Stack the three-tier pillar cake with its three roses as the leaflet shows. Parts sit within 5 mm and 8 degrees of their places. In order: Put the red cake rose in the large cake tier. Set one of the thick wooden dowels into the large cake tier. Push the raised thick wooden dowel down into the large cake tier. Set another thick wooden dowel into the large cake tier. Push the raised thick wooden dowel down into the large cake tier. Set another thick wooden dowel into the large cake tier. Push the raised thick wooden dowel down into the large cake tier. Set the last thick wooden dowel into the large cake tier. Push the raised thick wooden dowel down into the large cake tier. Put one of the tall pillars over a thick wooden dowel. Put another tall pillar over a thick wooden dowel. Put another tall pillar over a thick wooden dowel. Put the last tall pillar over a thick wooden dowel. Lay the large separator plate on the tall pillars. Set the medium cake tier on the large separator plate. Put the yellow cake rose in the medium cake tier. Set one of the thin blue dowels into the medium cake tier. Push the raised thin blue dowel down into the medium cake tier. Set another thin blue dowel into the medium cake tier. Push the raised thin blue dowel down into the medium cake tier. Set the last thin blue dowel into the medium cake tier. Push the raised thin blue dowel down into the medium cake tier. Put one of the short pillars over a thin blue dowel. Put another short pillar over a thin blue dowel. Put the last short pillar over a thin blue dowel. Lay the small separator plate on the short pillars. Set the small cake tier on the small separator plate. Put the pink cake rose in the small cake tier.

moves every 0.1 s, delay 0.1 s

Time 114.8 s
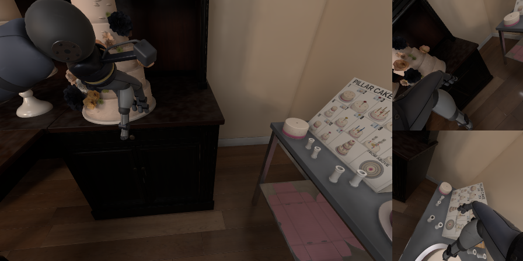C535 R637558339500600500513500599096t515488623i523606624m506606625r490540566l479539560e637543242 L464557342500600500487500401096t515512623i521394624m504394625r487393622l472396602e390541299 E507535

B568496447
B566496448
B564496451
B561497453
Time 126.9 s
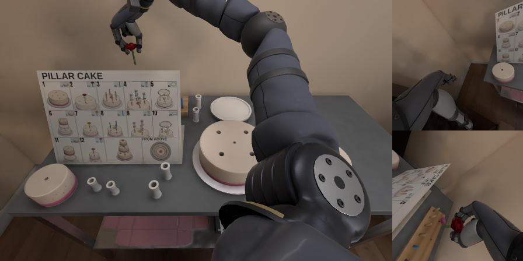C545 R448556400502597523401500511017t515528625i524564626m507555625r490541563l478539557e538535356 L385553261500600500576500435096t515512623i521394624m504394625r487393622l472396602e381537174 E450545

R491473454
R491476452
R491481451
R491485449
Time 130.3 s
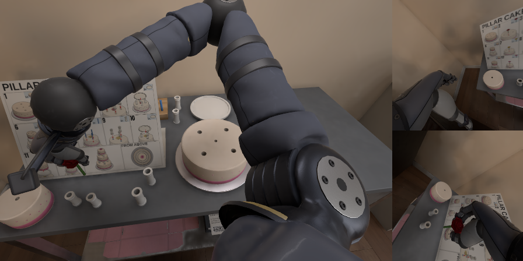C545 R431587311503597523401500513016t515528624i524563625m507555625r490541563l478539557e511525351 L385553261500600500576500435096t515512623i521394624m504394625r487393622l472396602e382537172 E450545

R501500501 B500500435
L501499501 B500500430
B500500426
B500500423
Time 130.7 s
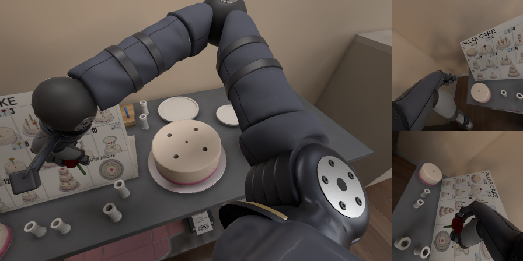C545 R432587311503597523401500513016t515528624i524563625m507555625r490541563l478539557e510525351 L385553261500600500576500435096t515512623i521394624m504394625r487393622l472396602e383537171 E450545

L500500500 B500500419
B500500417
B500500416
B500500416
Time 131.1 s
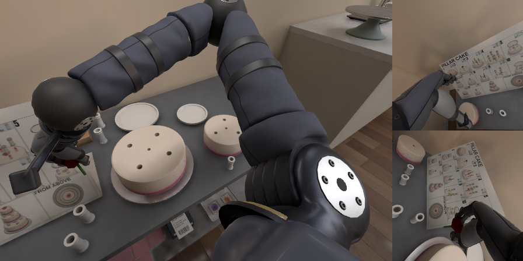C545 R432587311503597523401500513016t515528624i524563625m507555625r490541563l478539557e510525351 L385553261500600500576500435096t515512623i521394624m504394625r487393622l472396602e383537171 E450545

B500500416
B500500418
B500500421
B500500424
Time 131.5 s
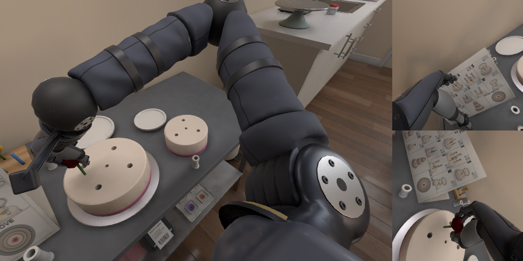C545 R432587311503597523401500513016t515528624i524563625m507555625r490541563l478539557e510525351 L385553261500600500576500435096t515512623i521394624m504394625r487393622l472396602e383537171 E450545

B500500428
B500500433
B500500439
B500500446
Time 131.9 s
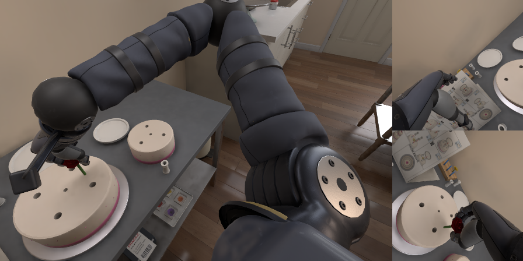C545 R432587311503597523401500513016t515528624i524563625m507555625r490541563l478539557e511525351 L385553261500600500576500435096t515512623i521394624m504394625r487393622l472396602e382537172 E450545

B500500452
L500500499 B500500460
B500500467
R500500499 B500500476
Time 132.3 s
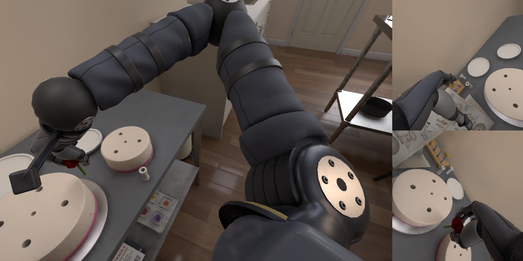C545 R432587311503597523401500513016t515528624i524563625m507555625r490541563l478539557e512525351 L385553261500600500576500435096t515512623i521394624m504394625r487393622l472396602e382537173 E450545

R499500499 B500500484
R499500498 L499500498
hold
hold
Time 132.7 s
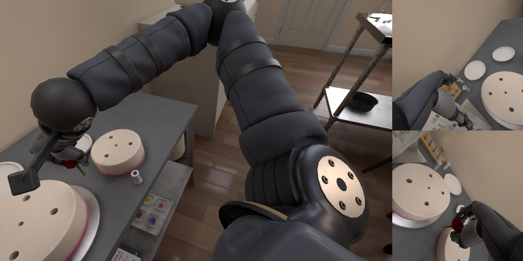C545 R431587310503597523401500513016t515528624i524563625m507555625r490541563l478539557e513525351 L385553261500600500576500435096t515512623i521394624m504394625r487393622l472396602e381537174 E450545

hold
hold
R493499493
R484498485
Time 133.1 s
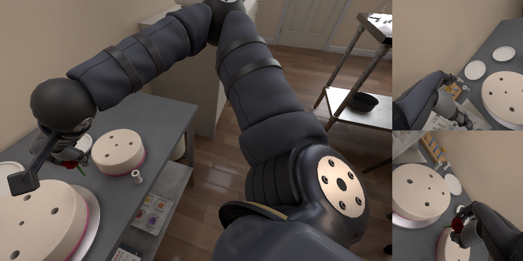C545 R431587310503597523401500513016t515528624i524563625m507555625r490541563l478539557e513525351 L385553261500600500576500435096t515512623i521394624m504394625r487393622l472396602e381537174 E450545

R475497477500501500500
R470497471
R468498469e458494476
R467500469500501500500e460495475
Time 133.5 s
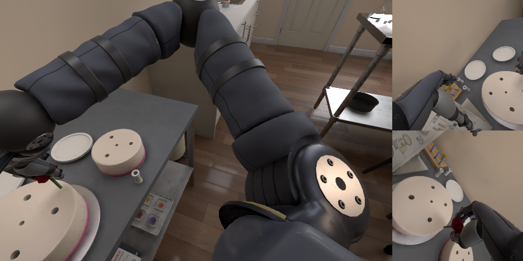C545 R420586300504597523401500514016t515528624i524563625m507555625r490541563l478539557e500524345 L385553261500600500576500435096t515512623i521394624m504394625r487393622l472396602e381537174 E450545

R468503469e461500474
R470507471e465503475
R477511478
R486514486
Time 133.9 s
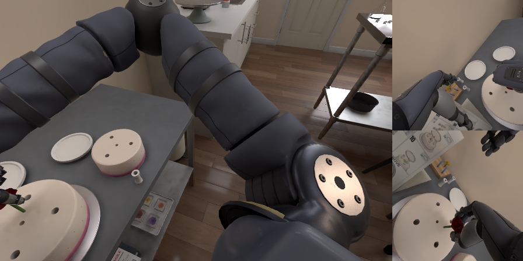C545 R407588287504597523401501515016t515528624i524563625m507555625r490541563l478539557e483523334 L385553261500600500576500435096t515512623i521394624m504394625r487393622l472396602e381537174 E450545

R494509494499501501500
R498503499
hold
hold
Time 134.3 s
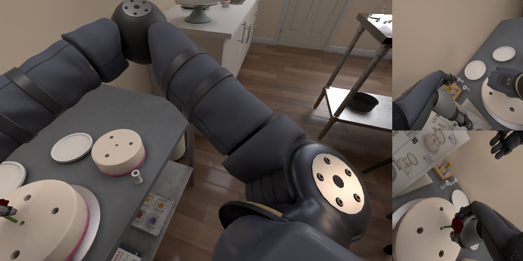C545 R404591285504598522401500516016t515528624i524563625m507555625r490541563l478539557e478525331 L385553261500600500576500435096t515512623i521394624m504394625r487393622l472396602e381537174 E450545

hold
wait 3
R501504500502500499500
R501508499503500499500
R501509499
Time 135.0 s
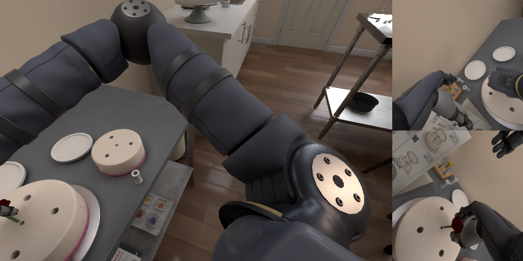C545 R404592285504597524401501516016t515528624i524563625m507555625r490541563l478539557e478526331 L385553261500600500576500435096t515512623i521394624m504394625r487393622l472396602e381537174 E450545

R501508499
R500507500
R500506500
hold
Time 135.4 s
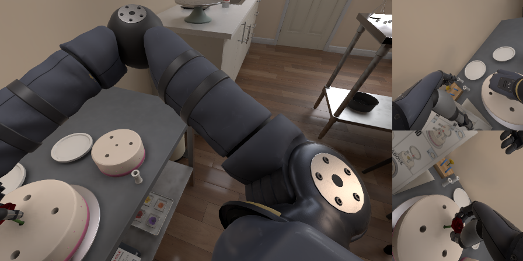C545 R405596285504597524401501516016t515528624i524563625m507555625r490541563l478539557e477527330 L385553261500600500576500435096t515512623i521394624m504394625r487393622l472396602e381537174 E450545

hold
hold
R500507500
R500514500501500500500
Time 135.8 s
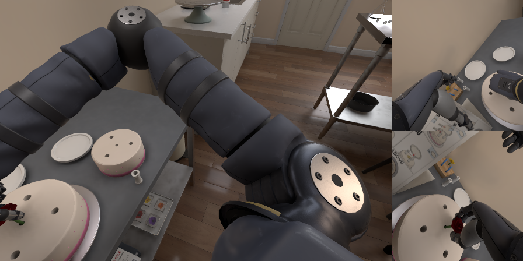C545 R404596285504597524401500516016t515528624i524563625m507555625r490541563l478539557e477528330 L385553261500600500576500435096t515512623i521394624m504394625r487393622l472396602e381537174 E450545

R500518500e495506497
R500516500
R500509499
R501503499
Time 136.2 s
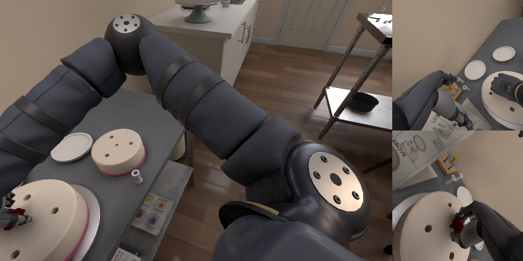C545 R404603285504597525401500516016t515528624i523563625m507555625r490541563l478539557e475530330 L385553261500600500576500435096t515512623i521394624m504394625r487393622l472396602e381537174 E450545

hold
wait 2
Li499500500m500507500r500502500
Li497500500m500533494r500520501l501508504
Li495500500m501556473r501552487l503537506
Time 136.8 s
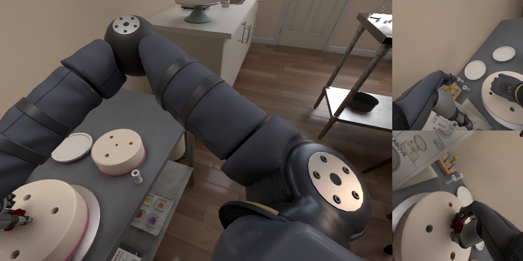C545 R404603285504597525401500516016t515528624i523563625m507555625r490541563l478539557e475530329 L385553261500600500576500435096t515512623i521394624m504395625r487394622l472396602e381537174 E450545

Li495500500m502552457r502563457l507561486
Lm502529460r502543447l506555457
Lr502515460l505528453
Lm500502491r501502486
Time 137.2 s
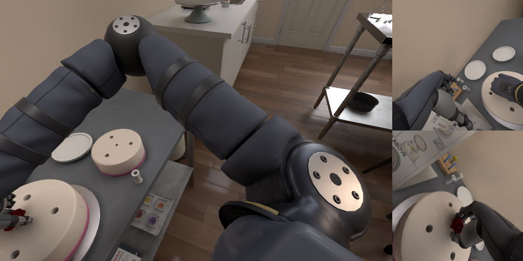C545 R404603285504597525401500516016t515528624i523563625m507555625r490541563l478539557e475530330 L385553261500600500576500435072t515512623i516395624m506455586r489459584l478457590e381537174 E450545

Lm500501494r500500498
Lr500500498l500499497
Rt501503500m500499500 Lr500500498
Rt501501500i500499500 Lr500500498
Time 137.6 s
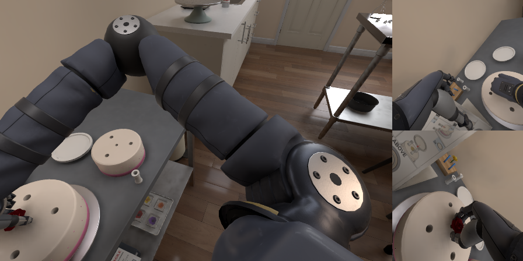C545 R404603285504597525401500516016t515528624i523563625m507555625r490541563l478539557e475530330 L385553261500600500576500435072t515512623i515395624m506457575r490460569l478461561e381537174 E450545

R500500500t500499500i500501500m500501500 Lr500500498
R500499500t500498500i500502500m500502500
Rt500497500i500503500m500504500
R500498500t500496500i500504500m500505500
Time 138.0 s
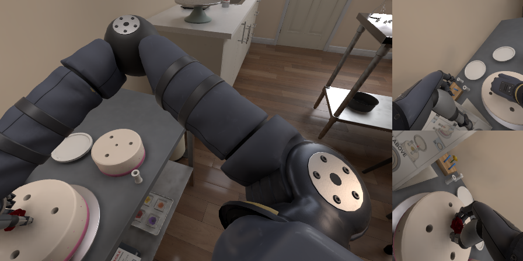C545 R404603285504597525401500516019t515526624i523564625m507556625r490541563l478539557e475530330 L385553261500600500576500435072t515512623i515395624m506457574r490460567l478461560e381537174 E450545

Rt500491500i500509500m500515500r500500501l500500501
R500498500t500485500i500515500m500522500r500500502l500500502
R500498500t500489500m500519500
R500498500t500495500r500500502l501500502
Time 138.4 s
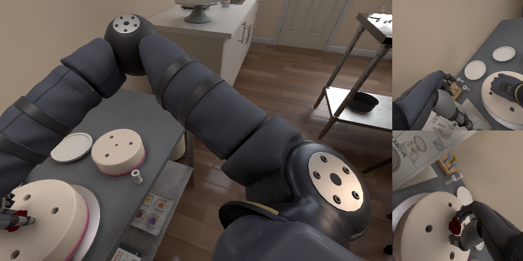C545 R404602285504597525401500516039t515517624i523573626m507570625r490541564l478539558e475530329 L385553261500600500576500435072t515512623i515395624m506457574r490460566l478461560e381537174 E450545

R501498500
R501494500
R500487501
R503479504
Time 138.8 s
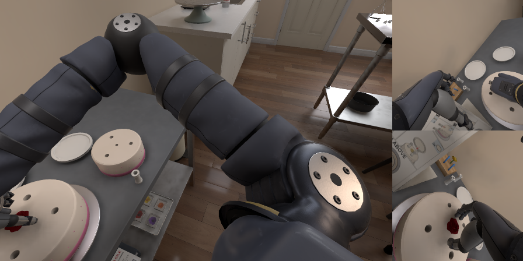C545 R405601284504597525401500516054t515512624i523581625m507581625r490541566l479539559e475529330 L385553261500600500576500435072t515512623i515395624m506457574r490460566l478461560e381537174 E450545

R509473509499499500500
R519472517497499500500e528485519
R528473527496499500500e540486526
R534477533496499500500e548492531
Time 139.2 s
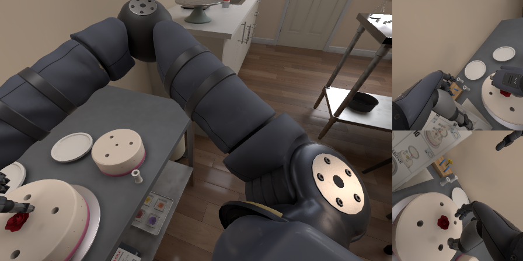C545 R409591288504597524401501515054t515512624i523581625m507581625r490541566l479539559e483524334 L385553261500600500576500435072t515512623i515395624m506457574r490460566l478461560e381537174 E450545

R535480535496499500500e552497531
R535481536496499500500e556501529
R536482536495499500500e559505525
R537484536495499500500e561508521
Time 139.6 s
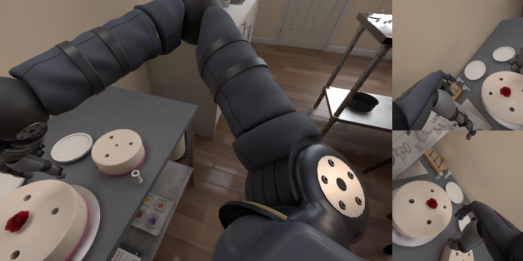C545 R423582303503598518401501513054t515512624i523581625m507581625r490541566l479539559e504523347 L385553261500600500576500435072t515512623i515395624m506457574r490460566l478461560e381537174 E450545

R537484536495499500500e560511516
R537485536495499500500e560514512
R536486536495499501500e559516507
R537487536496499500500
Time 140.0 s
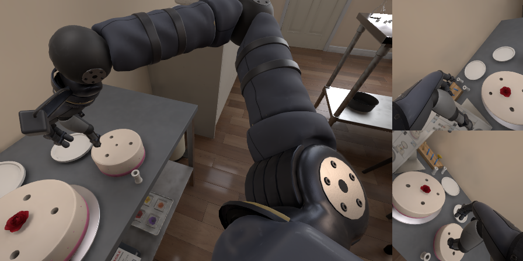C545 R439575318502599510401501511054t515512624i523581625m507581625r490541566l479539559e531527354 L385553261500600500576500435072t515512623i515395624m506457574r490460566l478461560e381537174 E450545

R537487537496499500500
R537487537496499500500
R536489536496499500500
R532492532497499500500
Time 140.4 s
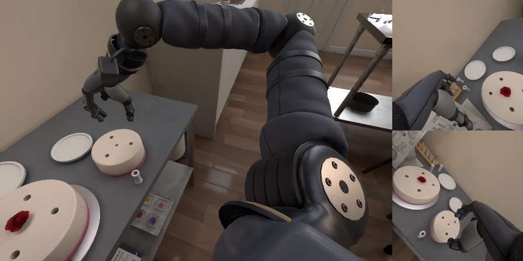C545 R455569333500600504400500510054t515512624i523581625m507581625r490541566l479539559e554536354 L385553261500600500576500435072t515512623i515395624m506457574r490460566l478461560e381538174 E450545

R526496526498499500500
R516498516499499499500
hold
hold
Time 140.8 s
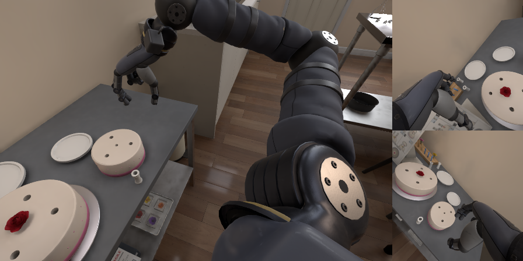C545 R466567344500600500400500508054t515512624i523581625m507581625r490541566l479539559e566542351 L385553261500600500576500435072t515512623i515395624m506457574r490460566l478461560e381538174 E450545

hold
hold
hold
R500499500e502496499 L500498500
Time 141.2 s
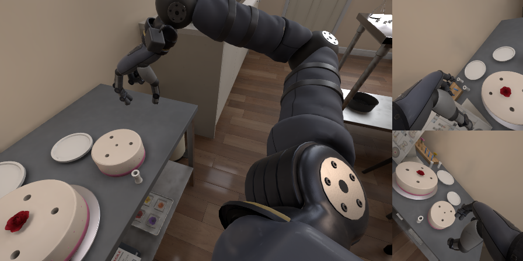C545 R466567344501600500400501508054t515512624i523581625m507581625r490541566l479539559e566542351 L385553261500600500576500435072t515512623i515395624m506457574r490460566l478461560e381537174 E450545

R500495500e502492499 L500494500e500494500
R500488500e501487499 L500488500e500488500
R500482500e500483500 L500482500e500483500
R500476500e499480500 L500477500e500480501
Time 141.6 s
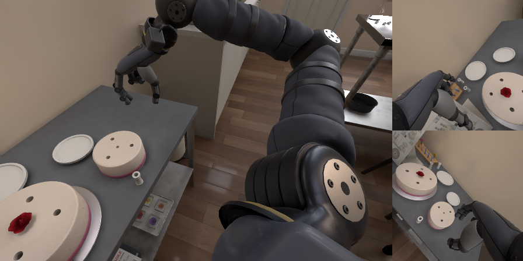C545 R466567344501600500400501508054t515512624i523581625m507581625r490541566l479539559e566542351 L385553261500600500576500435072t515512623i515395624m506457574r490460566l478461560e381538174 E450545

R500476500e499480500 L500477499e500479501
R500477499e500480500 L500478499e500480501
R500481499e500481500 L500480500e500481500
R500483500e501482500 L500482500e500482500
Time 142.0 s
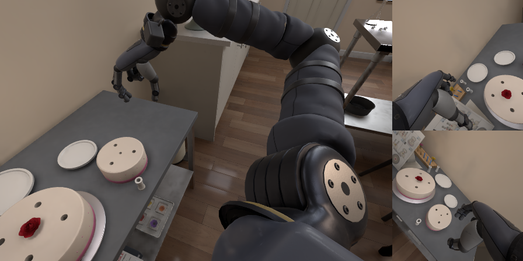C545 R466565344501600500400501508054t515512624i523581625m507581625r490541566l479539559e566542351 L385551261500600500576500435072t515512623i515395624m506457574r490460566l478461560e381538175 E450545

R500482500e500482500 L500482500e500481500
R500481500e501482500 L500482500e500481500
R500482500e501482500 L500482500e500481500
R500481500e501481500 L500481500e500481500
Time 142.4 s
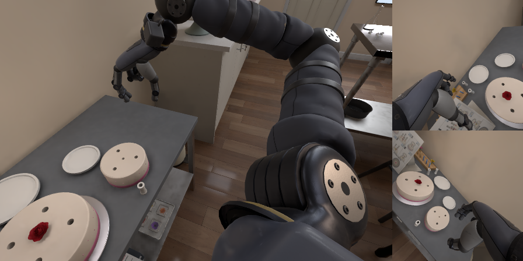C545 R466565344501600500400501508054t515512624i523581625m507581625r490541566l479539559e566542351 L385551261500600500576500435072t515512623i515395624m506457574r490460566l478461560e381537175 E450545

R500481500e501481500 L500481500e500481500
R500481500e501481500 L501481500e500481500
R500481500e501482500 L501481500e500481500
R500481499e501482500 L500482500e500482500
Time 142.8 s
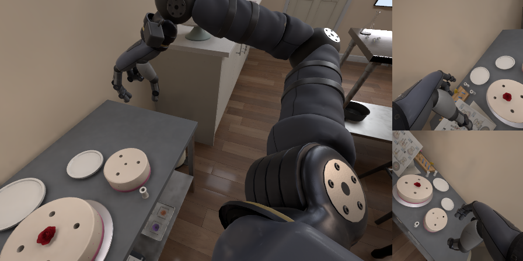C545 R466565344501600500400501508054t515512624i523581625m507581625r490541566l479539559e566542351 L385551261500600500576500435072t515512623i515395624m506457574r490460566l478461560e381537175 E450545

R500483499e501483500 L500483500e500483500
R500484500e501483500 L500484500e500483500
R500483500e501483500 L500482500e500482500
R500484500e501483500 L500484500e500483499
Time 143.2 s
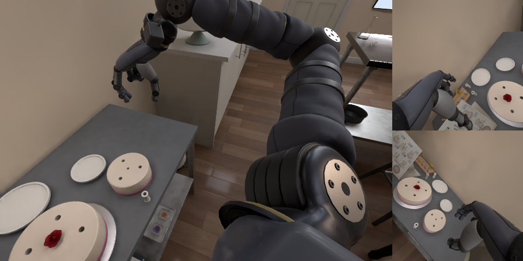C545 R466565344501600500400501508054t515512624i523581625m507581625r490541566l479539559e566542351 L385551261500600500576500435072t515512623i515395624m506457574r490460566l478461560e381537175 E450545

R501489500e502485500 L500489500e499486498
R501495500
hold
L500500499
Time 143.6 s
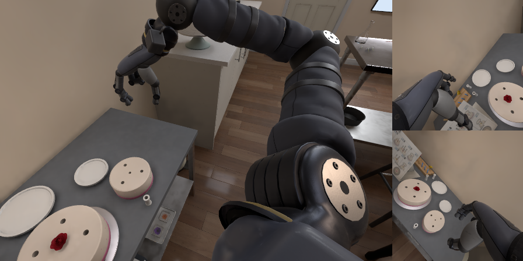C545 R466568344501600500400501508054t515512624i523581625m507581625r490541566l479539559e566542351 L385554261500600500576500435072t515512623i515395624m506457574r490460566l478461560e381538174 E450545

hold
hold
hold
E503500
E519502
